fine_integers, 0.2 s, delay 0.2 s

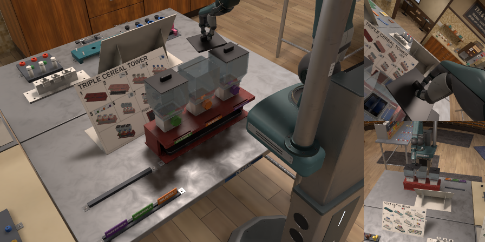R 511 79 1198, 2 6 -100, 100 7 2, 3, tips 17 33 124, 16 57 125, 7 45 63. Base. Camera -433 769 1811, 64 -38 -66, -54 -84 -4
51148,7871,119801,-21243,-22768,-811,321,1707,3274,12422,1640,5728,12480,673,4462,6300,0,0,0

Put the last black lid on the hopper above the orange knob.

46813,14363,116755,-19325,-24426,-1139,0,1927,4498,12072,1779,4692,12104,667,4414,6321,1,0,0
